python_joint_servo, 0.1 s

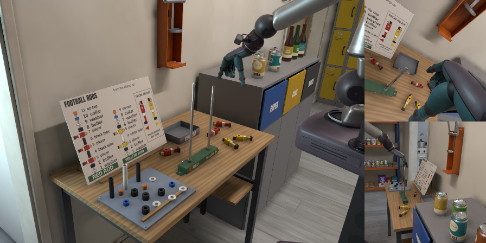R joints -24 2 -2 122 -32 25 47, 455 127 320, 0 0 -100, 100 0 0, 80, tips 15 -12 123, 17 106 124, 4 60 108, -12 61 113, -26 75 109. Torso joints 663. Base. Camera -305 1021 652, 69 -60 -41, -64 -77 4
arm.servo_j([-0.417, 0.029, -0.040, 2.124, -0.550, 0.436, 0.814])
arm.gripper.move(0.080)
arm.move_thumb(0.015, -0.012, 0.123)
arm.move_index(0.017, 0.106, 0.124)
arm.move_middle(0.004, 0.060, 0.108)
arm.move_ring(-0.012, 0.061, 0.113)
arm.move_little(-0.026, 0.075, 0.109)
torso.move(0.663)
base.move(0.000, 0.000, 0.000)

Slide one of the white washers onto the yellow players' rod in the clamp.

arm.gripper.move(0.071)
arm.move_index(0.016, 0.106, 0.124)
arm.move_middle(0.006, 0.043, 0.078)
arm.move_ring(-0.010, 0.039, 0.070)
arm.move_little(-0.021, 0.038, 0.064)
